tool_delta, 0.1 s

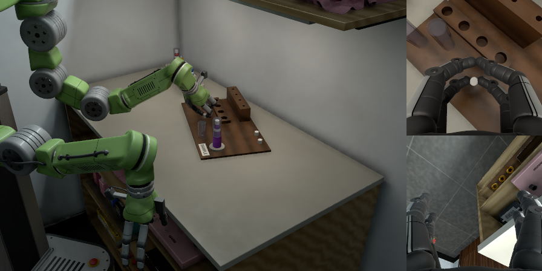R -143 716 723, 0 100 0, 28 0 96, 126, tips 18 -74 147, 18 74 147, -18 74 147, -18 -74 147. L 7 704 1381, 36 80 48, 80 0 -60, 0, tips 18 8 144, 18 -5 143, -18 -13 146, -18 13 146. Base. Camera 1556, 0 51 86, 100 1 0

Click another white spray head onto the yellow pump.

R500500500 L532483480500500500505t500502501i500496502m500505498r500494498 B500500500
